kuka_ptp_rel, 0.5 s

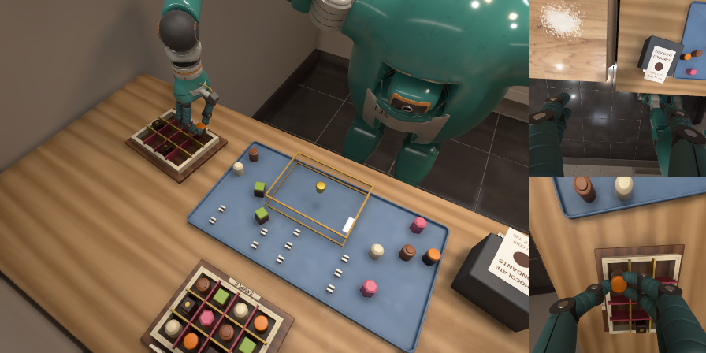R joints 98 109 -74 118 101 -78 39, 418 -413 77, 0 -1 -100, 99 -12 0, 14, tips 0 -16 145, 12 15 147, -12 15 146. L joints 115 119 -54 110 -61 115 -62, 341 440 295, 0 0 -100, 0 -100 0, 126, tips 0 75 145, 12 -74 147, -12 -74 147. Torso joints 366. Base. Camera 816 25 614, -51 -32 -80, -52 85 -1

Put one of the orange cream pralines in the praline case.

R: PTP_REL {A1 -2.77, A2 -1.23, A3 -1.46, A4 0.12, A5 -2.36, A6 3.80, A7 0.69}
R: GRIP(0.2)
R: SET_thumb({thumb_x 0.0, thumb_y -2.1, thumb_z 0.6})
R: SET_index({index_x 0.0, index_y 1.5, index_z 1.0})
R: SET_middle({middle_x 0.0, middle_y 1.1, middle_z 0.1})
